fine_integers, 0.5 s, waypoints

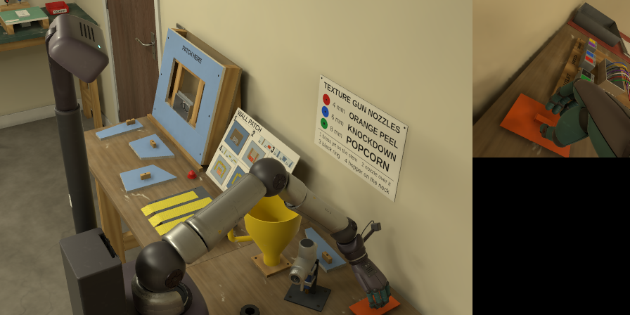R 703 -78 50, 20 1 -98, 6 -100 0, 25, tips 15 27 124, 21 67 125, 4 67 125, -13 68 122, -27 70 109. Base. Camera -306 -980 1334, 43 73 -53, 87 -50 1
70282,-7750,4952,-31177,-919,-3209,2493,1497,2705,12432,2091,6669,12539,411,6728,12537,-1266,6773,12160,-2730,6960,10913,0,0,0

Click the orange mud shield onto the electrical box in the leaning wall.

70963,-7818,2613,-31169,-965,-3247,2487,1514,2653,12429,2088,6667,12496,412,6638,12456,-1268,6767,12163,-2733,6987,10910,0,3,0
